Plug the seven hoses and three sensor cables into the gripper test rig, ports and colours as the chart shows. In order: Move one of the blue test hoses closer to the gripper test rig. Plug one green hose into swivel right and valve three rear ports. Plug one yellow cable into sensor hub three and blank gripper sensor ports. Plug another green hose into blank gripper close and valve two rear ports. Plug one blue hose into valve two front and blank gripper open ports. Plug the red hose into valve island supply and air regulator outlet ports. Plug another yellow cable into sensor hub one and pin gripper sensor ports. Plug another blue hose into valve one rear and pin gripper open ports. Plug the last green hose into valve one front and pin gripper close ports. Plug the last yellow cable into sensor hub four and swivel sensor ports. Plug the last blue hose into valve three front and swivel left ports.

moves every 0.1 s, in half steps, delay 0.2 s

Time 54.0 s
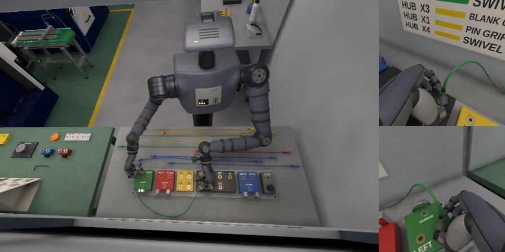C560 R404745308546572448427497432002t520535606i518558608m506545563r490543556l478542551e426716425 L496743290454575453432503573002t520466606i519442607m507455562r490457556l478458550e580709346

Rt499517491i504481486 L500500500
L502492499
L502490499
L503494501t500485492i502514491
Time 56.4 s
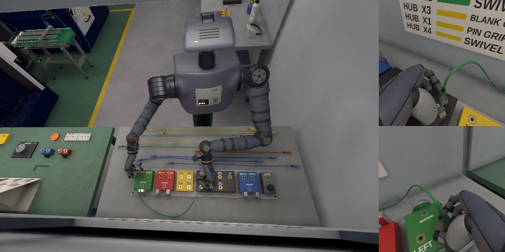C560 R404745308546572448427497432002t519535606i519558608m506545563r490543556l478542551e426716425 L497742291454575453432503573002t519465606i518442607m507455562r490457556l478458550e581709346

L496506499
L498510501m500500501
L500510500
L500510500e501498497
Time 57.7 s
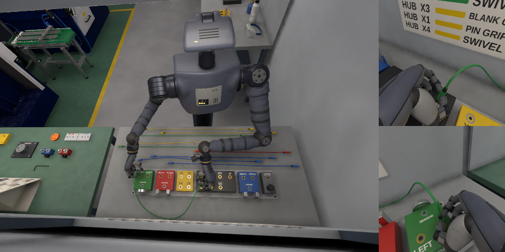C560 R404745308546572448427497432002t519535606i519558608m506545563r490543556l478542551e426716425 L496743290454575453432503573002t519466606i518443607m507455563r490457556l478458551e579709346

L500500500
L500494500
Rt498517491i504481485 L503490497t501483490i504516489
L505492494t500487493i502512492m500500499r500499499
L505496494t500492496i502508495l500499499
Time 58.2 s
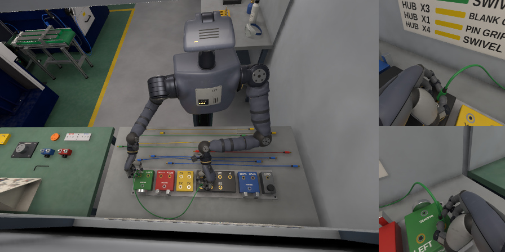C560 R404745308546572448427497432002t519535606i519558608m506545563r490543556l478542551e426716425 L496742291454575453432503573002t519466606i518443607m507455563r490457556l478458551e580709346

L503500495
L501506496
L499510498m500500501l501501501
L500510500
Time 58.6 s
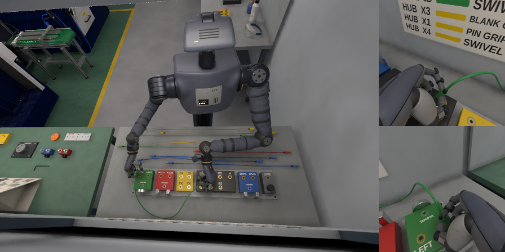C560 R404745308546572448427497432002t519535606i518558608m506545563r490543556l478542551e426716425 L497741290454575453432503573001t517465605i523443607m507455562r490456555l478458550e580709345

L498508501
L500506500
Lt501491496i501509495r500500501
Lt501492497
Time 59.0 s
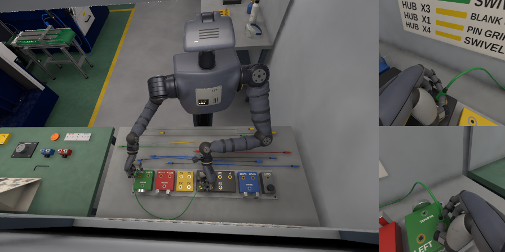C560 R404745308546572448427497432002t519535606i518558608m506545563r490543556l478542551e426716425 L497743289454575453432503573002t518466606i519442607m507455563r490456555l478458551e580709346

Lt501490496i501510495
Lt502487494i502512493
L500498500t501485492i502514491
L500492500t502484491i504516490
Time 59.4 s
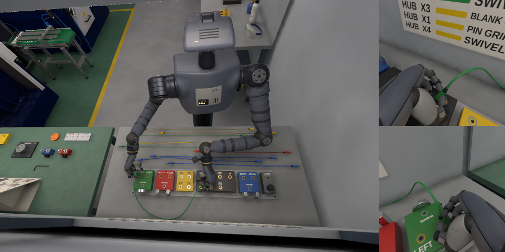C560 R404745308546572448427497432002t519534606i518558608m506545563r490543556l478542551e426716425 L497743289454575453432503573002t518465606i519443607m507455563r490456556l478458551e580709346

L497488499t501488494i503512493r500500499
L493490498t500493497i501508495m500500499l500499499
L491496497
L491502499
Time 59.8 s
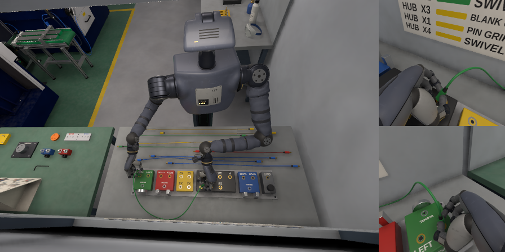C560 R404745308546572448427497432002t519534606i518558608m506545563r490543556l478542551e426716425 L497742289454575453432503573001t519465606i518443607m507455563r490456556l478458551e580709346

L494506500
L497510499e499498496
L499510498
L500508500
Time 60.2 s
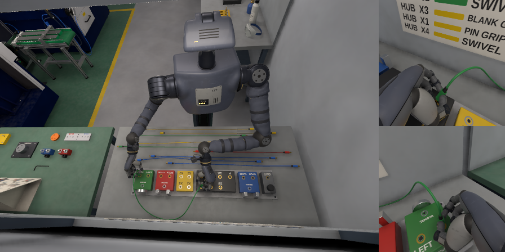C560 R404745308546572448427497432002t519534606i518558608m506545563r490543556l478542551e426716425 L495742289454575453432503573001t519465606i518443607m507455562r490457555l478458550e579709346

L500506500
hold
Lt500491495i502510494m500500501l501501501
Lt500489494i502512493
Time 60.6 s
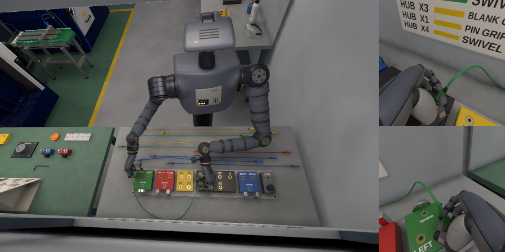C560 R404745308546572448427497432002t519534606i518558608m506545563r490543556l478542551e426716425 L495743289454575453432503573001t519465606i518443607m507455562r490457555l478458550e579709345

Lt500486492i503514491
L501504502t501484491i504516490
L503504501t501482490i503517488
L503506503
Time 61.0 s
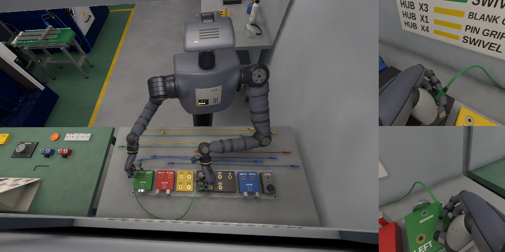C560 R404745308546572448427497432002t519534606i518558608m506545563r490543556l478542551e426716425 L495743289454575453432503573001t519465606i519443607m507455563r490457555l478458551e579709345

L504506505
hold
hold
L500506500
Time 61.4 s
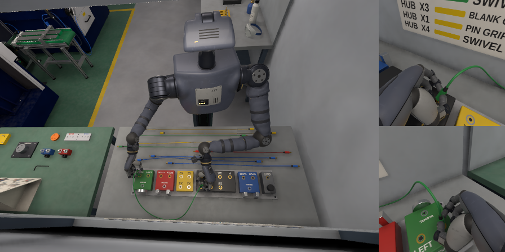C560 R404745308546572448427497432002t519534606i518558608m506545563r490543556l478542551e426716425 L496743290454575453432503573001t519465606i519443607m507455563r490457555l478458551e580710346

hold
R500506500t498520488i505479482
R500516500t499523486i506477480
R500526500i506476479
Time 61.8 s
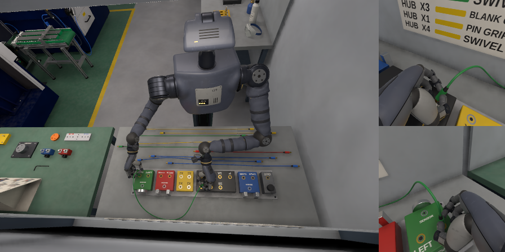C560 R404745308546572448427497432002t519534606i518558608m506545563r490543556l478542551e426716425 L496743290454575453432503573001t519464606i519443607m507455563r490457555l478458551e580710346

R500524500t500523485
R499522498t501524485i505477481
R498522501
R499524503t504525483i505478485
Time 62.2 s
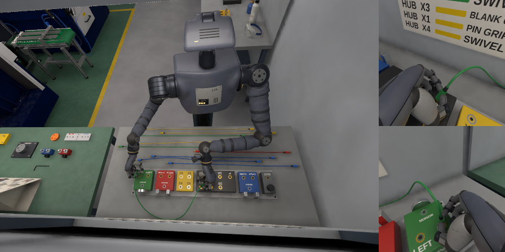C560 R404747308546571447427496432002t517534607i519557607m506545563r490543556l478542551e426716425 L496743290454575453432503573001t519464606i519443607m507455563r490457555l478458551e580710346

R499524503
R499526504
R501524502
R503524501
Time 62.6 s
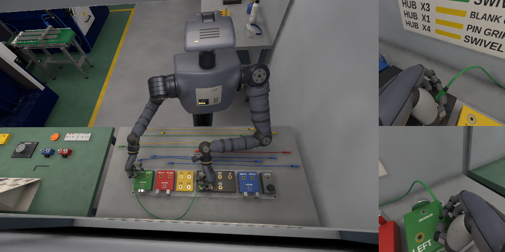C560 R404747308545572447427496432002t518534606i519557606m506545563r490543556l478542551e426716425 L496743290454575453432503573001t519464606i519443607m507455563r490457555l478458551e580710346

hold
hold
R504522499
R506522498
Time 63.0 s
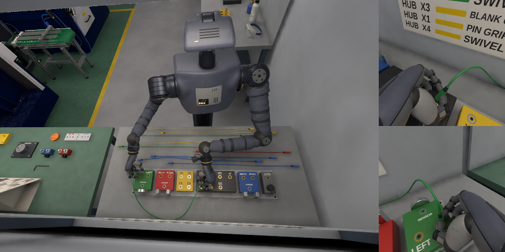C560 R404748308545572447427496432002t521534606i519558607m506545563r490543556l478542551e426716426 L496743290454575453432503573001t519464606i519443607m507455563r490457555l478458551e580710346

R507522496502500499500
R507522496500500500500
R508516498497500503500e502496506
R508516498497500505500e496494508
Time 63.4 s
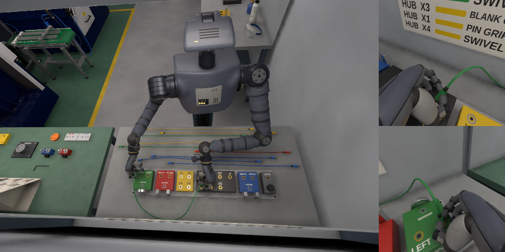C560 R404748308545572447427496432002t521535606i518558607m506545563r490543556l478542551e427716425 L496743290454575453432503573001t519464606i519443607m507455563r490457555l478458551e580710346

R508518498502498499500
R505518496506498494500
R505520496510500491500
R503522497512500490500
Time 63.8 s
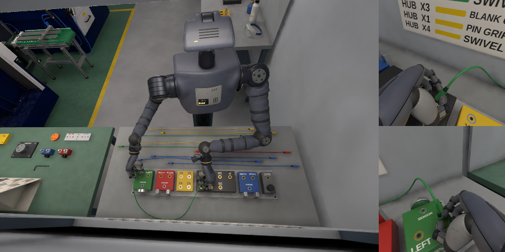C560 R404749307544571445427492432002t521535606i518558607m506545563r490543556l478542551e426715427 L496743290454575453432503573001t519464606i519443607m507455563r490457555l478458551e580710346

R503522497507500496500
R506524498501500502500
R506524498499500504500
hold
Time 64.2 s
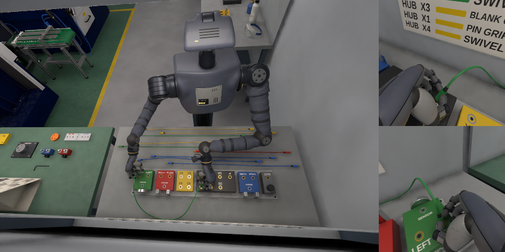C560 R404749307547571448427498432002t521535606i518558607m506545563r490543556l478542551e424715425 L496743290454575453432503573001t519464606i519443607m507455563r490457555l478458551e580710346

hold
R503512497
R499502498
R499498498
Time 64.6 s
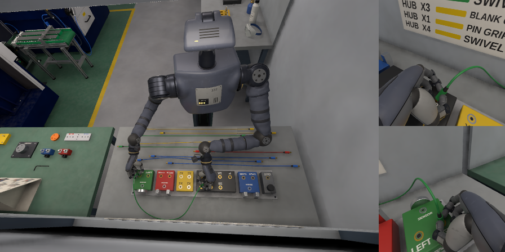C560 R404749307545572446427495432002t521535606i518558607m506545563r490543556l478542551e425715426 L496743290454575453432503573001t519464606i519443607m507455563r490457555l478458551e580710346

R499496498 Lt499483491i503518488
hold
R501496497
L502504499
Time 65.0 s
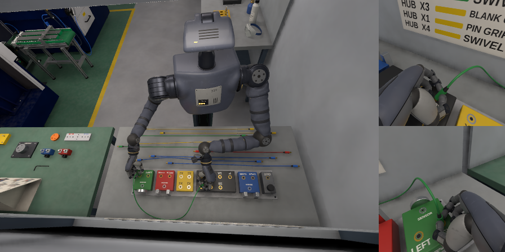C560 R404749308546572448427497432002t521535606i518557608m506545563r490543556l478542551e425715426 L496744290454575453432503573000t519464605i519443607m507455563r490457555l478458551e580710346

hold
hold
R502504499
R502510499t500520487i504482487
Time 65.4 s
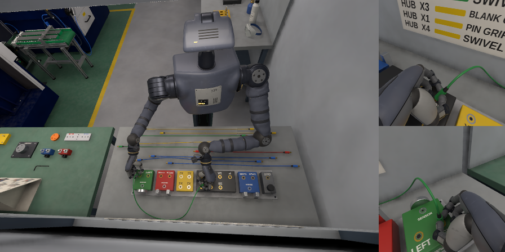C560 R404748307546572448427497432002t521535607i518557608m506545563r490543556l478542551e425715426 L496744290454575453432503573000t518464605i519443607m507455563r490457555l478458551e580710346

R500508500t500507496i502493496
R500504500t500499500i500501500
Rt500498500i500502500
R502502499t500496500i499504500
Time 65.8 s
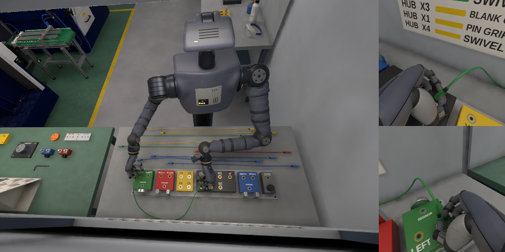C560 R404749307545572447427496432002t521535607i519557608m506545563r490543556l478542551e425715426 L496744290454575453432503573000t517464605i519443607m507455563r490457555l478458551e580710346

Rt500495501i499505500
Rt498495500i499506500m500499505r500498503l500498504
Rt497498500i499504500m500498507r500498506l500499503
Rm500499508r500499504l501498506
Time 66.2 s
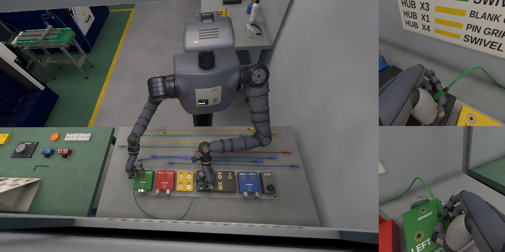C560 R404749307545572448427497432007t521531607i518561608m506545563r490543556l478542551e425715426 L496744290454575453432503573000t517464605i519443607m507455563r490457555l478458551e580710346

Rt498501500m500500506r500499503 L502492499501502497500
Rm500500505r500500502l500500503 L502470499502504493500
Rm500500502l500500502 L506454494505508490500t502486493i503517488e507476475
Rm500500502r500500502l500500502 L513452489506512486500t502491496i502513491m500500499l500499500e516466470
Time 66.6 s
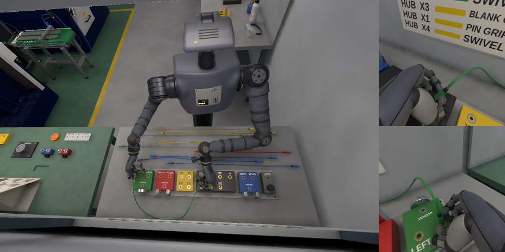C560 R404749307545572448427497432011t518528607i517565608m506544571r490541561l479539556e425715426 L496743290454576454432503573000t517464605i519443607m507455563r490457555l478458551e580709346

Rr500500502 L533466477508514481500t502495498i502509494l500499499e529462472
R500500500r500500502 L554484464512518477500e545458477
Rr500500502l500500501 L567494453513520475500e555454480
L571498452512520473500i499508495m500500501l500500501e551452484
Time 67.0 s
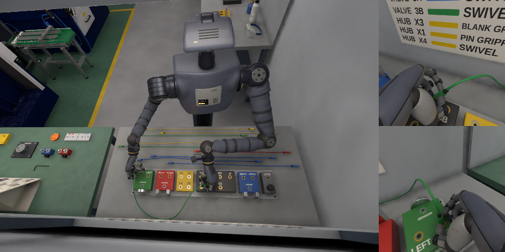C560 R404749307545572448427497432010t518529607i517565608m506543573r490541563l478539558e425715426 L499735288458582460438507578000t516464605i521443608m507455562r490457555l478458551e583703340

L570500455510518474500e546454487
L568498455511518475500e543454489
L567498453513520475500
L567498453512520473500t502492497i502509494
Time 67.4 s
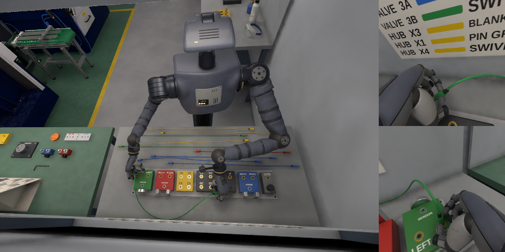C560 R404749307545572448427497432010t518529607i517565608m506543574r490541565l478539559e425715426 L516734278473593475453510588001t516465606i519443607m507455562r490457555l478458551e595693336

L564504457512518473500t502493498i502508495
L557516463513518475500t502492497i502509494
L538532475511518475500
L515548489508516479500t502493497i501508495e486496490
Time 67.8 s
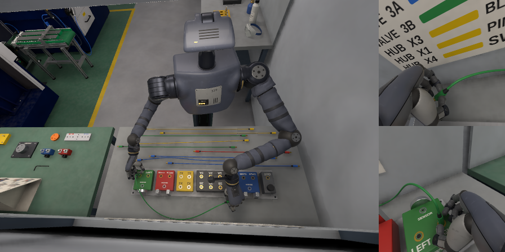C560 R404749307545572448427497432010t518529607i517565608m506543574r490541565l478539560e425715426 L531735268489599487468509594001t517465606i519443607m507455563r490457555l477458551e601684334

L501560497507514481500t502491496i501510494e478506490
L499562498507514483500i501509494e472512492
L498562501509514482500t502493497i502508495
L500562500509512482500t501492497i502509495
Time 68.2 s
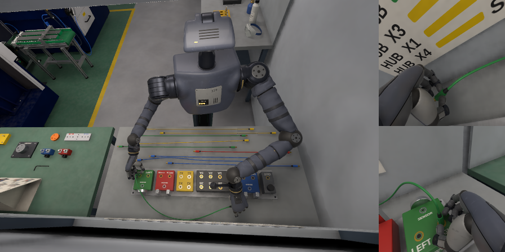C560 R404749307545572448427497432010t518529607i517565608m506543574r490541565l478539560e425715426 L537743265503600494481506598001t517465606i519443607m507455563r490457555l477458551e599682332

L498558501506512486500i502508495
L500544500503508489500i501509494
L501530502502504493500t501496498i501505497
L498512501501502497500t501500500i501500500
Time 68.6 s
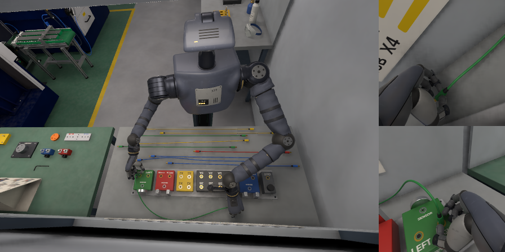C560 R404749307545572448427497432010t518529607i517565608m506543574r490541565l478539560e425715426 L537758265518598500492501600001t518465606i519443607m507455563r490457555l477458551e593686331

Lt500502500i500499500
L500498500t500503501i500497500
Lt500504500i499497499
Lt500504501i500496500
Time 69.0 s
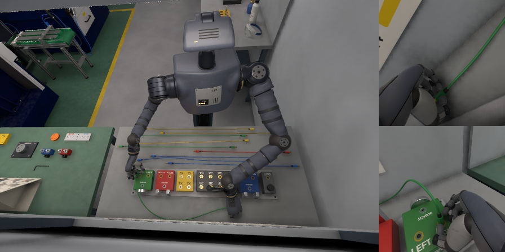C560 R404749307545572448427497432010t518529607i517565608m506543574r490541565l478539560e425715426 L537762265521598501494500600003t518466606i519442608m507455563r490457555l477458551e590687331

Lt500502499i499496500m500501503r500501502l500501502
Lm500501506r500502506l500501503
Lr500502504l501502503
Lm500500506r500502506l501502505
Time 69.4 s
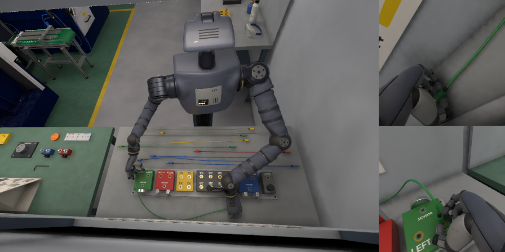C560 R404749307545572448427497432010t518529607i517565608m506543574r490541565l478539560e425715426 L537762265521598501494500600009t518471607i519438607m507455563r490457556l477458551e590687331

L500496500t499502500i499497500m500500505r500501505l501501503
L500488500m500501505l500500503
L502476499
L503462501t500501501r500500502l500500502e512478492
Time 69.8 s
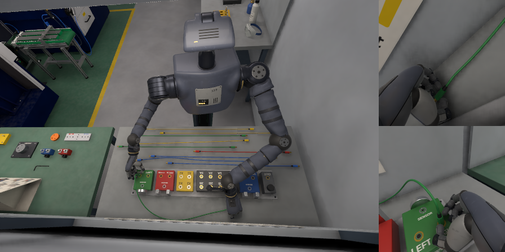C560 R404749307545572448427497432010t518529607i517565608m506543574r490541565l478539560e425715426 L537762265521598501494500600010t518471606i518436607m507456571r490460563l478460556e591687331

L500448500t500498500i500502500l501501502e513470489
L500438500t501493498i501507498m500500498r500500499l501501500e513470489
L500450500t501497499i501503499m500499500r500501500l501501501
L500476500t501491497i501507497m500500498r500500498l501500499
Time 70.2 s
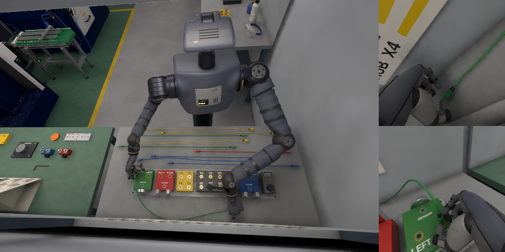C560 R404749307545572448427497432010t518529607i517565608m506543574r490541565l478539560e425715426 L537753265521598501494500600012t517473606i517434607m507457574r490460566l478460558e593683330

Lt500502502i500498502m500500502r500500501l500500501
Ll500500501
Li499496502
L498500501501500491500
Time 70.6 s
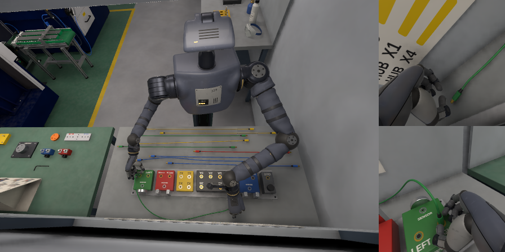C560 R404749307545572448427497432010t518529607i517565608m506543574r490541565l478539560e425715426 L537747265521598501494500600003t518466604i518439605m507457573r490460565l479461558e595680329

L497498499502498479500t500501500
L497498497502496468500
L495498497504498465500
L495498497504498465500
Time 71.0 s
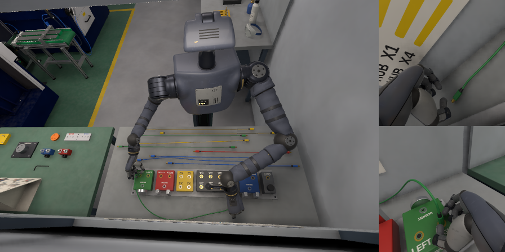C560 R404749307545572448427497432010t518529607i517565608m506543574r490541565l478539560e425715426 L537747265525597502494500600009t518470607i518436608m507457575r490460566l479461560e591680327

L499498496504496465500
L499498496502496466500
L497498497502498466500e438494488
L497498497504498465500
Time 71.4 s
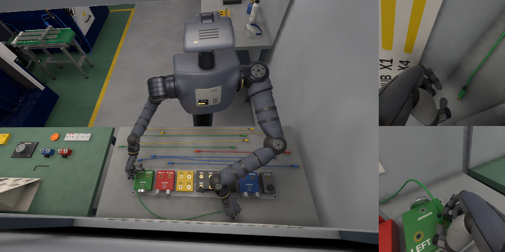C560 R404749307545572448427497432010t518529607i517565608m506543574r490541565l478539560e425715426 L537746264549587505492499600009t518470607i518436608m507457575r490460566l479461560e578679323

L497498497504496465500
L497500499502498474500
L500500500500500487500
hold
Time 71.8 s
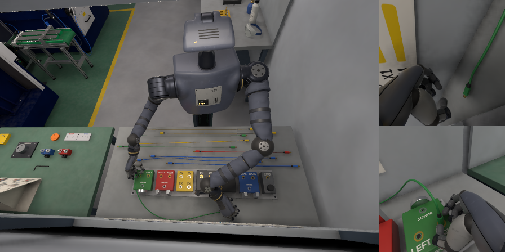C560 R404749307545572448427497432010t518529607i517565608m506543574r490541565l478539560e425715426 L538745264572568509488499599009t518470607i518436608m507457575r490460566l479461560e564679322

hold
hold
L500522500499500498500e492528513
L500544500501500496500e478548522
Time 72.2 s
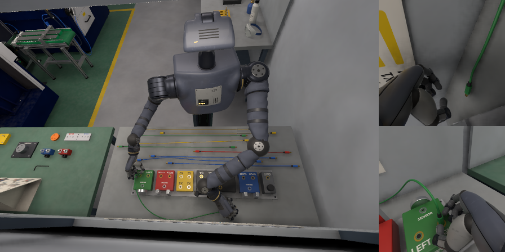C560 R404749307545572448427497432010t518529607i517565608m506543574r490541565l478539560e425715426 L538744264576564509488500599009t518470607i518436608m507457575r490460566l479461560e561679322

L501554502500498494500e468548525
L500550500500500494500e466542525
L500544500e470534524
L500534500499500498500e478528522
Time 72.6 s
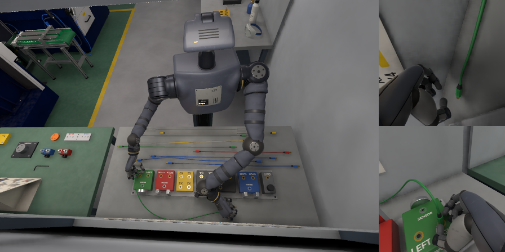C560 R404749307545572448427497432010t518529607i517565608m506543574r490541565l478539560e425715426 L538752264578562510487500599009t518470607i518436608m507457575r490460566l479461560e557687326

L501524502e484520516
L501516502e491514511
hold
L500502500
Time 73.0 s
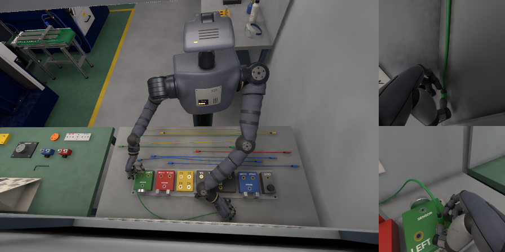C560 R404749307545572448427497432010t518529607i517565608m506543574r490541565l478539560e425715426 L538760264579560511487500599009t518470607i518436608m507457575r490460566l479461560e551693331

hold
Lt501496500i501504500
Lt501495500i501505500
hold
Li500505500
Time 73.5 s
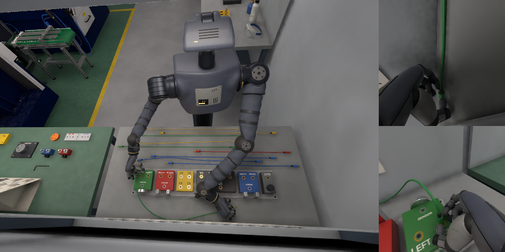C560 R404749307545572448427497432010t518529607i517565608m506543574r490541565l478539560e425715426 L538761264579560510487500599008t517470606i518436608m507457575r490460566l479461560e551694331

Lt500499500i500505500
Lt500499498i500503498m500500499
Lt501492495i502509494m500500497r500500497l500499498
Lt502484490i503515489l501500497
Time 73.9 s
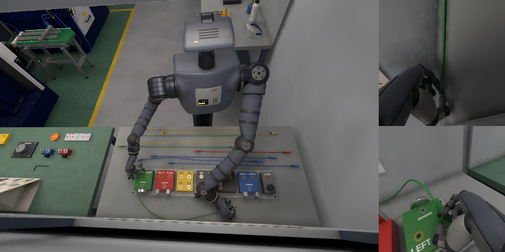C560 R404749307545572448427497432010t518529607i517565608m506543574r490541565l478539560e425715426 L538761264579560510487500599002t517466606i518440608m507457575r490460566l479461560e551694331

R500500500 Li503514491m500500497r500500497
L500502500m500500497r500500497l501499498
L500506500t503484490i502515490m500500497r500500497l501500498
Lt503481489i503517490m500500497l500500498
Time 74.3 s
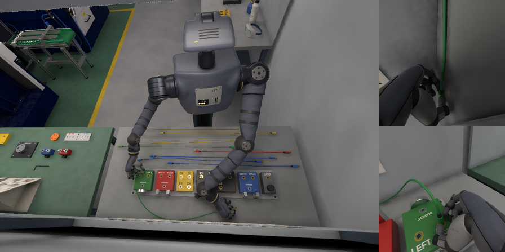C560 R404749307545572448427497432010t518529607i517565608m506543574r490541565l478539560e425715426 L538761264579560510487500599001t517466605i520442607m507457572r490460563l479461557e551694331

Lm500500497r500500497l500500498
hold
Lm500500497r500499497l500499498
L502500499
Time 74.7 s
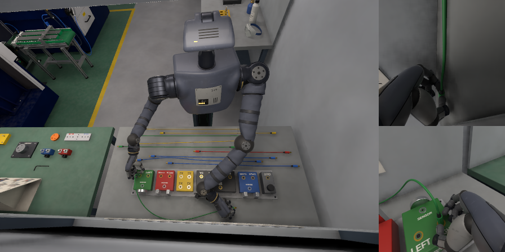C560 R404749308545572448427497432010t518529607i517565608m506543574r490541565l478539560e425715426 L538761264579560510487500599001t517465606i519442607m507457568r490460560l479460555e551694331

L503482501m500500497l500499498
L501458502
L497440503496498508500t502485491i503514492m500499498r500499498l500499498
L492434507493494517500t502488493i502511494
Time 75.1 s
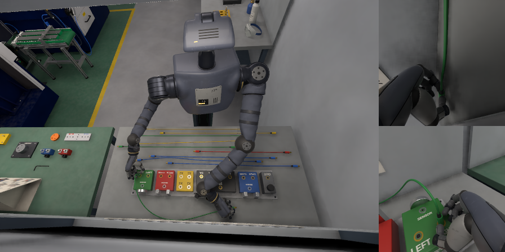C560 R404749307545572448427497432010t518529607i517565608m506543574r490541565l478539560e425715426 L538759264579560510487500599001t517466606i518442607m507457565r490459558l479459552e552694331

L489434512489492525500t502486492i502512493
L484436516486490530500t502484491i503514492m500499499r499498500
L484438516485488532500t502482489i503516490m500499500e546486494
L484440516485488532500t503481488i504517489e541488495
